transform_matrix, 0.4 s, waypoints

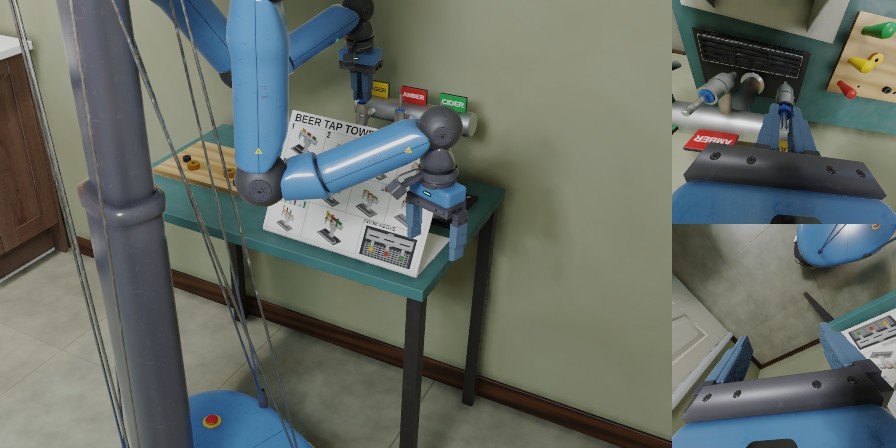R 290 -401 236, 1 -1 -100, 0 100 -1, 94. L 602 146 285, 11 4 -99, -34 94 0, 17. Base. Camera -616 -1202 969, 55 66 -50, 76 -64 -1
right matrix: -1.000 -0.001 0.014 0.290 -0.001 1.000 -0.012 -0.401 -0.014 -0.012 -1.000 0.236; gripper: 0.094
left matrix: -0.932 -0.345 0.111 0.602 -0.342 0.939 0.039 0.146 -0.117 -0.002 -0.993 0.285; gripper: 0.017
base: 0.000 0.000 0.000

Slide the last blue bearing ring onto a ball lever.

left matrix: -0.932 -0.345 0.115 0.601 -0.342 0.939 0.045 0.145 -0.123 0.002 -0.992 0.280; gripper: 0.000
